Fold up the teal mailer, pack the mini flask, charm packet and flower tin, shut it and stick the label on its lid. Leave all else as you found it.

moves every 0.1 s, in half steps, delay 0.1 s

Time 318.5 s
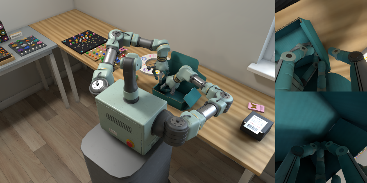C541 R536757540452581534434441547000t500490647i507502647m494501647e600712460 L531740545496600493419501559034t500526647i523487647m480490646e464671555

Rm505500497 L496512505491532511500m486488506
L496512505498542506500m486487506
Rt500504497 L496514505499544504500m485487506
L496514505499546502500m484487506
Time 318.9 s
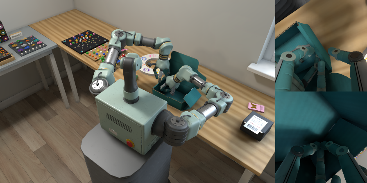C541 R536757540452581534434441547000t500491647i507502647m494501646e600712460 L530740546490599490429500570034t500526647i523487647m480489646e467670554

Rm505500498 L496514505500544500500
L493518502509532489500m482487505
Rt500504498 L491520498514516478500m482487505
Ri496498497 L492520494513506480500m480487505
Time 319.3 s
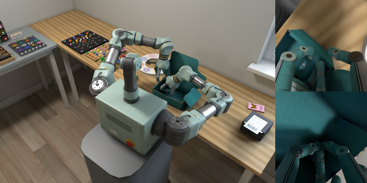C541 R536757540452581534434441547000t500490646i507502647m494501646e600712460 L530740548490599494448500585034t500526647i523487647m481488646e466669554

Rm505501498 L494518495
Rt500503498 Lm487493503
Rm505500498 Lm503503499
Lm506505498
